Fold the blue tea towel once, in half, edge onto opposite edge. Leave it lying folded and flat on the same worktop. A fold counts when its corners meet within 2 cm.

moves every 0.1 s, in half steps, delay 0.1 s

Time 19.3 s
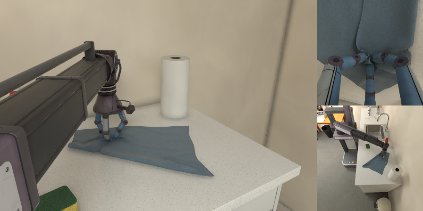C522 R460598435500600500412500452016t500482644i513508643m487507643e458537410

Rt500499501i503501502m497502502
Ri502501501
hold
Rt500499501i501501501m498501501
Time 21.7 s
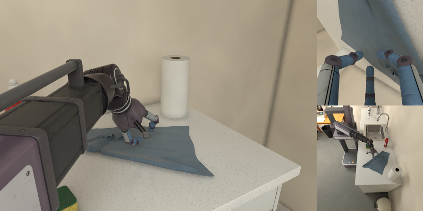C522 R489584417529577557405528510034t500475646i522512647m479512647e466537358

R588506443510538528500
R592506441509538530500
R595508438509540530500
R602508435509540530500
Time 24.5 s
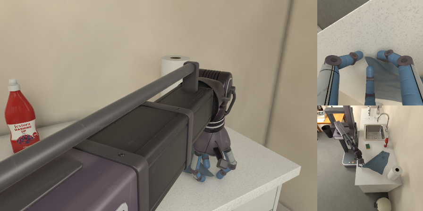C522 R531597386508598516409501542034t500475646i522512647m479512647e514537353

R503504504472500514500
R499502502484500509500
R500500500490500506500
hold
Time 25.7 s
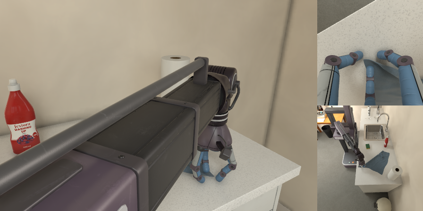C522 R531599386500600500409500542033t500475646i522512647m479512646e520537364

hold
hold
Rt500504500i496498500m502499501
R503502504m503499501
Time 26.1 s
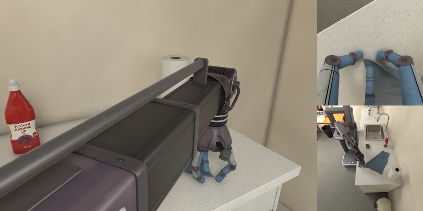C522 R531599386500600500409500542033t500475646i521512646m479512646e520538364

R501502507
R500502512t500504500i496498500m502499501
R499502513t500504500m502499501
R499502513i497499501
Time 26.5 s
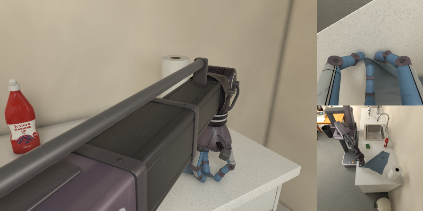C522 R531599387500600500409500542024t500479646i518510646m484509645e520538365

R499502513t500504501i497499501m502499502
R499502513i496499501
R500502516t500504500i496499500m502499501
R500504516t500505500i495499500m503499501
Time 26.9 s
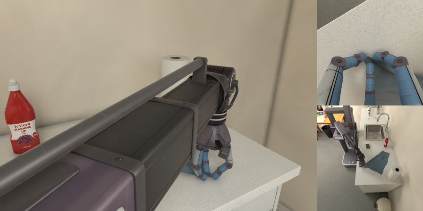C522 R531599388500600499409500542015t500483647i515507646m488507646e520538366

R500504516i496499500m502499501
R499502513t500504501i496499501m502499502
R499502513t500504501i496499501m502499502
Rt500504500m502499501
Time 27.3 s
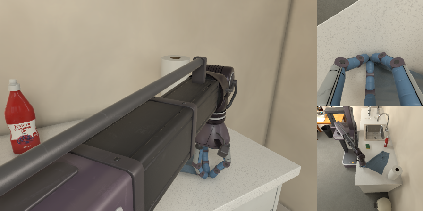C522 R531599389500600499409501542005t500489646i510505646m493504646e520538368

R500504509502500501500t500505500i495499500m503498501
Rt500505500i495499500m503498501
Rt500505500i494499500m499501501
Rt500506499i498502499
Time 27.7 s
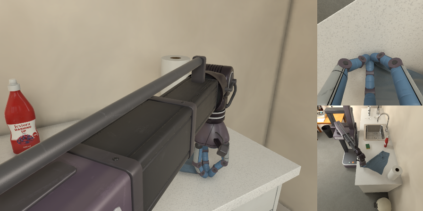C522 R531599390500600500409500542001t500491647i510503647m494503647e519538368

Rt500507499
hold
Rt500506500i499500500
R497502510t500507496i491495495m507494496
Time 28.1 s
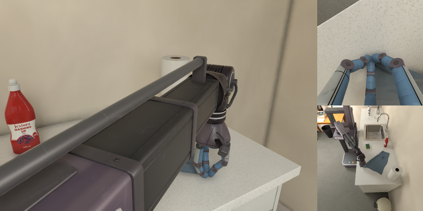C522 R531599389501600500409501542001t500495647i510506647m494505646e520538368

R497498510t500518488i477486484m521486484
R497496510t500528478i465479469m532480469
R499494506t500530477i464479466m534479466
hold
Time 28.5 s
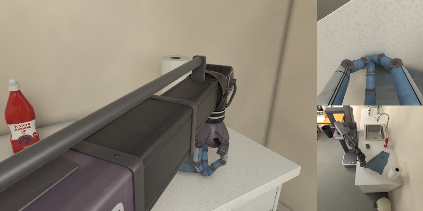C522 R531599391500600500409500542000t500497646i507503645m495505645e519537368

R500496500i467482468
R500498500
R501498498
hold
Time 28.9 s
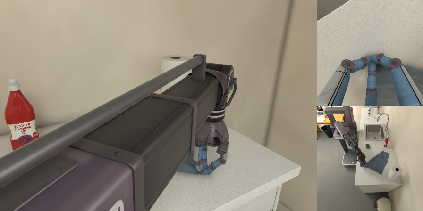C522 R531598391500600500409500542000t500497646i507502645m498506645e519537368

hold
R499500502
Ri466483468
R499500502t500524482i470485474m526481474
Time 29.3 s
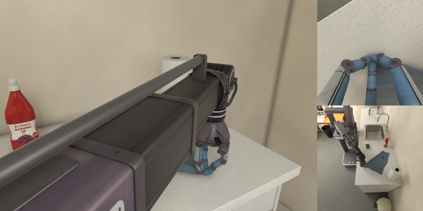C522 R531598391500600500409500542000t500497646i507502645m498506645e520537368

R500500500t500506493i487495490m509491490
Rt500485499i508507500m488503500
Rt500480501i514511502m481507502
hold
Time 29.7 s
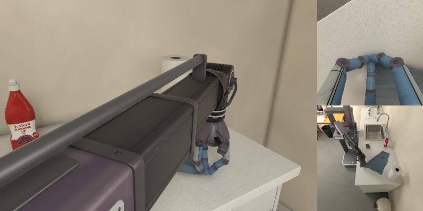C522 R531598391500600500409500542005t500488645i510504644m493506644e520537368

Ri509506502
Rt500497500
hold
hold
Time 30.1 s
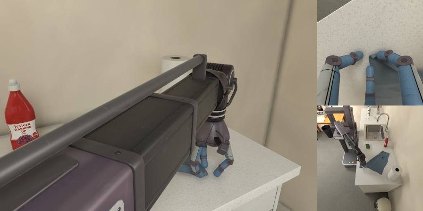C522 R531598391500600500409500542033t500475647i521512647m479512647e520537368

hold
R499500497500492500500
R497500496500482500500
R494500494500470500500
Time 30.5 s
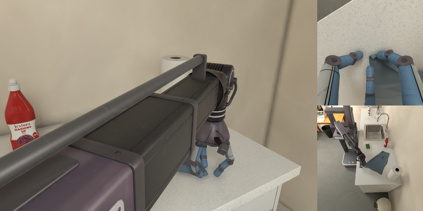C522 R531598391500600500408500540034t500475647i522512647m478513647e520537368

R492500493500462500500
R492500493500464500500
R494500494500472500500
R496500495500482500500
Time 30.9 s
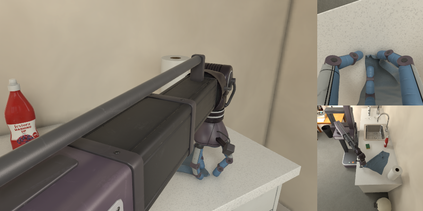C522 R530598390500600500403500522034t500475647i522512647m478513647e519537367

hold
hold
hold
hold
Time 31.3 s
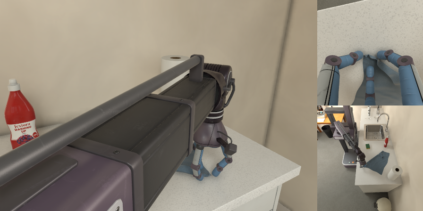C522 R529598389500600500401500517034t500475647i522512647m478513647e518537367

hold
R502502501
R502504501
hold
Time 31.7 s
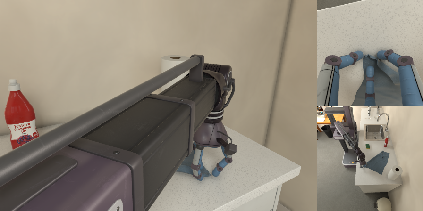C522 R529598389500600500401500517034t500475647i522512647m478513647e518537367

hold
hold
Rt500502500i498499500m502499500
Rt500505500i495497500m504497500
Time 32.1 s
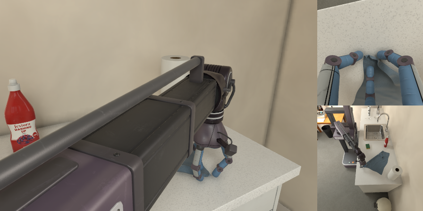C522 R529599389500600500401500517034t500475647i522512647m478513647e518537367

Rm504497500
Rt500505500i495497500m505497500
Rt500505500i495497500m505498500
Rt500505500i495497500m505498500
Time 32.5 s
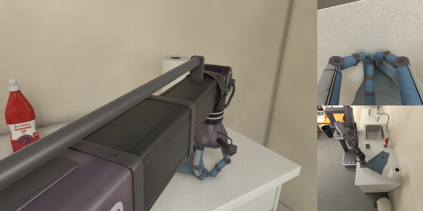C522 R529599389500600500401500517022t500481647i516509647m483510647e518537367

Rt500505500i495497500m505497500
Rt500505500i495497500m505497500
Rt500505500i495497500m505497500
Rt500505500i495497500m505497500
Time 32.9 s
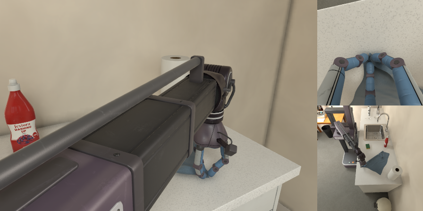C522 R529599389500600500401500517009t500487647i511506647m489507647e518537367

Rt500505500i494497499m505497500
Rt500505500i494497499m505497500
Rt500506500i493496499m506497500
Rt500503499i495497499m502499499
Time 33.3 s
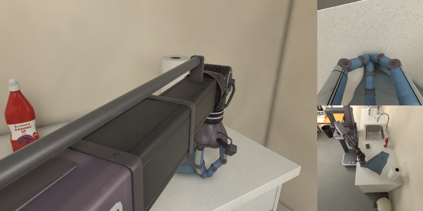C522 R529598389500600500401500517002t500491648i508504648m492504648e518537367

Rt500513493i484491490m515491491
Rt500525484i470483476m529483477
R502502501t500534475i460477460m539478461
Rt500534475m539478461
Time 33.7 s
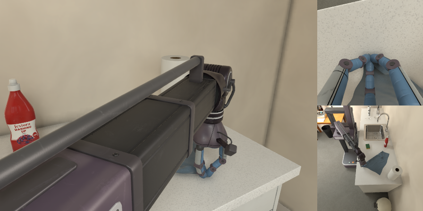C522 R529598389500600500401500517000t500492648i507504648m493504648e518537367

hold
hold
R502500501507500499500
R501500498518500501500
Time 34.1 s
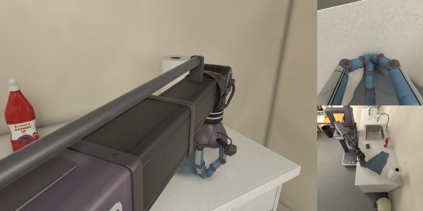C522 R529598389500600500401500517000t500492648i507504648m493503648e518537367

R501498498530500500500
R501492498538500502500
R501486498543500501500
R499480497545500502500
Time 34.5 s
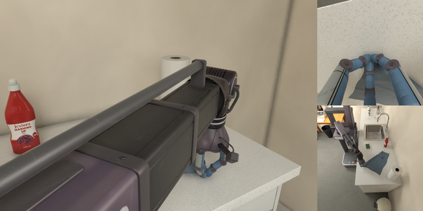C522 R529598389499599515401497517000t500492648i507504648m493503647e518537359

R497474496545500502500
R496468500545500502500
R496464503545500502500
R497460505545502502500
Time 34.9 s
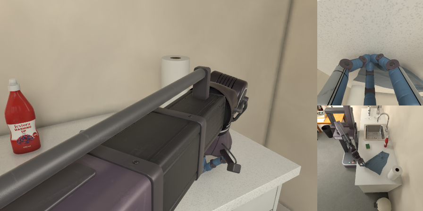C522 R529594390498592539401492515000t500492648i507504648m493503647e517537346

R499462506538502502500
R499470506529500502500
R500482504518500501500
hold
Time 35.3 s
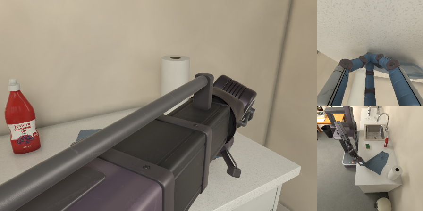C522 R528588391498583556402488514000t500492648i507504648m493503647e516537336

R499496502
hold
hold
hold
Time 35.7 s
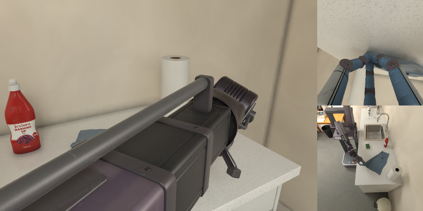C522 R528587391498581558402488513000t500492648i507504648m493503647e516537335

R500490504506502501500
R499480513516504504500
R499464522526506507500
R496454532534510509500
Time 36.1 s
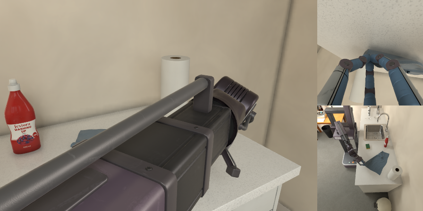C522 R528585393498578562402486514000t500492648i507504648m493503647e516537334

R492448544536512513500
R487446557537514516500
R477450572532516520500
R466456586528518524500
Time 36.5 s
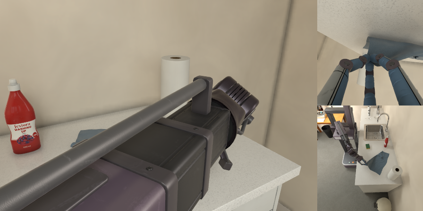C522 R527577400497565576404476517000t500493648i507504648m493502647e515537332

R459464599520520529500
R460474606513522530500
R481490610504520530500
R507502609497518526500
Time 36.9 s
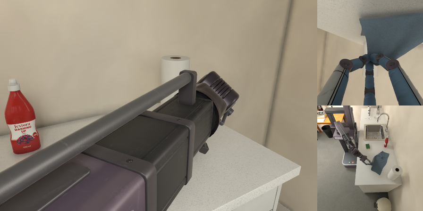C522 R521572416497556583411460524000t500493648i507504648m493502647e512537341

R523508590494514519500
R528510566492510514500
R520506538
hold
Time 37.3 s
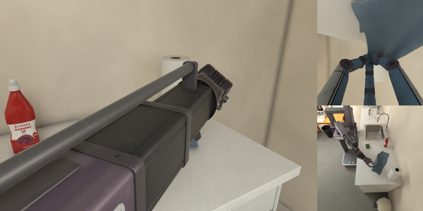C522 R524573430497558581418452531000t500493648i507504648m493502647e514537357

hold
hold
hold
hold
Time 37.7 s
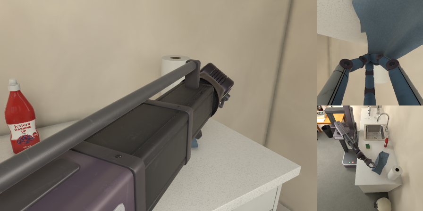C522 R525573431497559581419451532000t500493648i507504648m493502647e515537359

hold
hold
hold
R496498477
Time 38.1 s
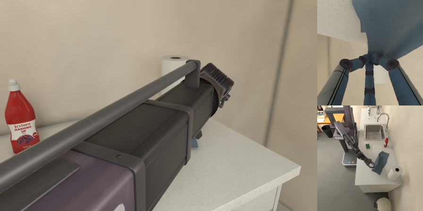C522 R525573431497558581419451532000t500493648i507504648m493502647e515537359

R496496454502500501500
R494502433497500501500
R495512434493500501500
R502520483488502500500
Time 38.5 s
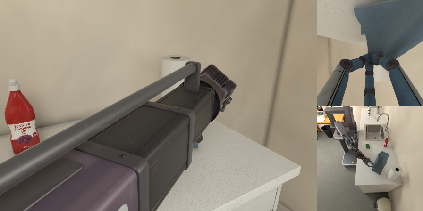C522 R524573424497559581419451532000t500493648i507504648m493502647e515537354

R508520539487502502500
R513518569489504503500
R512514566491504504500
R507508541
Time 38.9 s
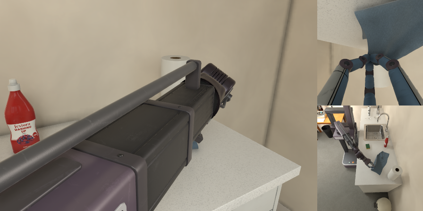C522 R525576429497564577420452537000t500493648i507503648m493502647e515537357

hold
hold
R502500501
hold
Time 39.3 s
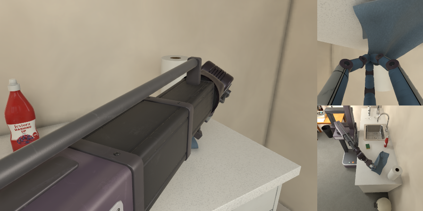C522 R526577432497565576421452538000t500493648i507503648m493502647e516537363

hold
hold
R500500500
hold
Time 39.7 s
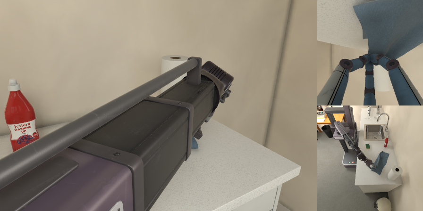C522 R526577432497565576421452538000t500493648i507503648m493502647e517537363

hold
hold
R500498500
R500496500
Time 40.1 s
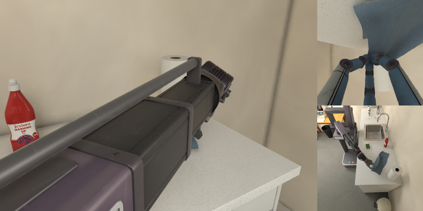C522 R526577432497565576421452538000t500493648i507503648m493502647e517537363

R500494500
hold
hold
R501500503
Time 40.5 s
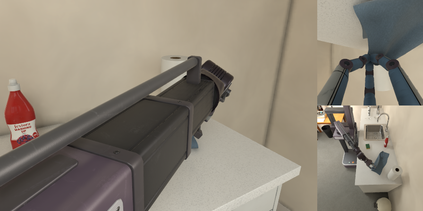C522 R526577432497565576421452538000t500493648i507503648m493502647e516537363

R504510514492502502500
R507522529484506505500
R509536546473508508500
R510546556466510509500m538480462
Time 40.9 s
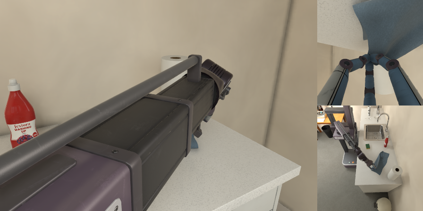C522 R527579435497569573422453542000t500492648i507503648m493502647e517537366

R509552555460512510500
R506552551457514508500
R504550543456514505500
R502546538455512503500
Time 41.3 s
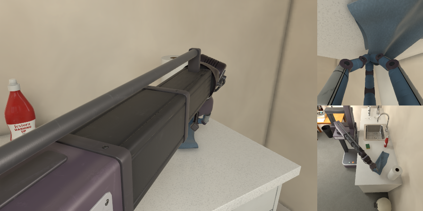C522 R528587443498583556428460556000t500492648i507503648m493502647e519536383

R499542531455508503500
R500538525454504500500
R499532518454502500500m537483464
R499526513454500497500
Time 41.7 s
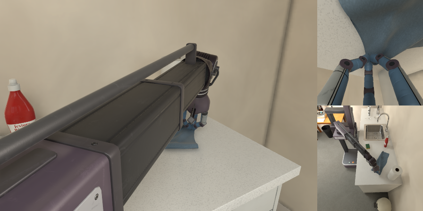C522 R528594447499594534431474567000t500493648i507503648m494499646e519536401

R499520511454500497500
R500514509455500498500
R499508506462500498500
R500504504471500498500
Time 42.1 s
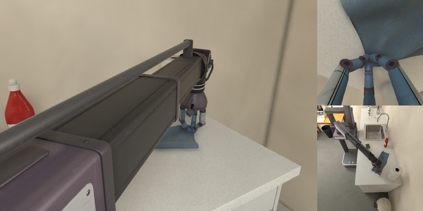C522 R528598448500599510431493572000t500493648i506502647m494500647e519536417

R499500502482500499500
Ri461480462
R500500500m538482463
hold
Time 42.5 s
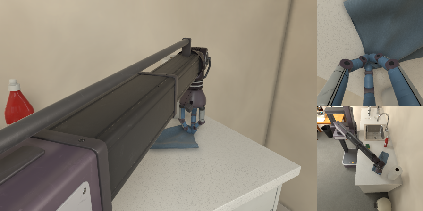C522 R528598448500600500431500572000t500493648i507501647m494500647e519536424

hold
hold
hold
hold
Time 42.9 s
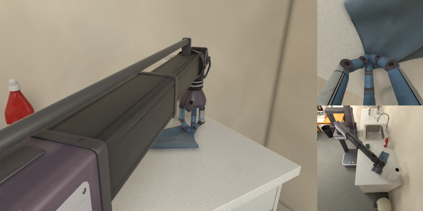C522 R528598448500600500431500572000t500493647i505502647m493500647e519536425

Rt500528479i467482468m534484468
Rt500512490i483491485m518493485
Rt500492498i506504497m496506497
Rt500485500i514509500m488511500
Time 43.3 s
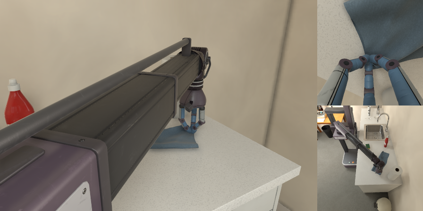C522 R528598448500600500431500572000t500492646i505502646m493500646e519536425

Ri516510501m486512501
Ri511507502m489508502
Ri504502501m496503501
Rm500500501
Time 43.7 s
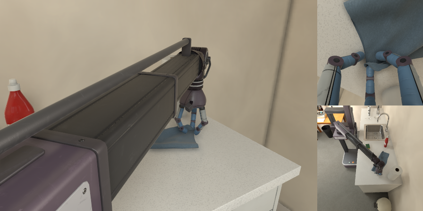C522 R528598448500600500431500572029t500478647i520511646m480512646e519536425

hold
hold
hold
R500500500509500500500
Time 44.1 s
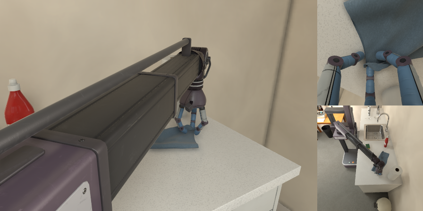C522 R528598448500600500431500572028t500478647i519511647m481511647e519536425

R499498497519500499500
R498494495530500498500
R498490495540500497500
R497484494545500497500
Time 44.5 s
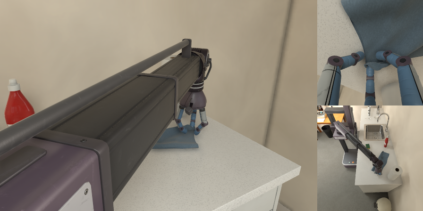C522 R528598448501599510431493572028t500478647i519511647m481511647e519536420

R492476493548500496500
R488470493549500497500
R482464492549500497500
R467458489548498496500
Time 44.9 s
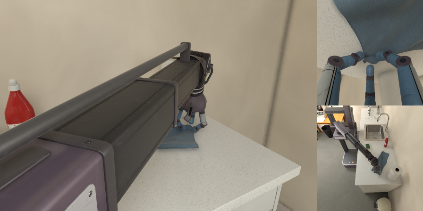C522 R526594448502593536430476568028t500478647i519511647m481511647e516536405

R449454485546496496500
R419454481542494494500
R395460479534492491500
R377472478523490492500
